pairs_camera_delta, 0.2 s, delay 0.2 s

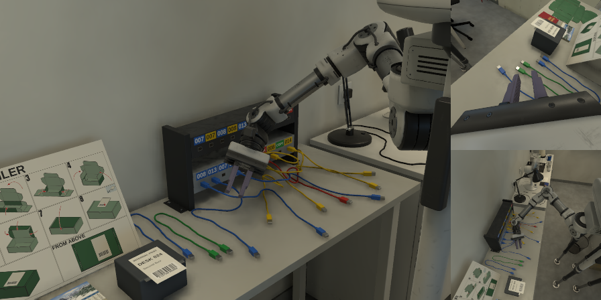R 26 104 1242, -32 83 -45, -94 -35 2, 24. Camera 1457, -3 -93 -38

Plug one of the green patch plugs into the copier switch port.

position x=-18 y=+24 z=-26 rotation rx=+11.2 ry=-20.7 rz=-14.8
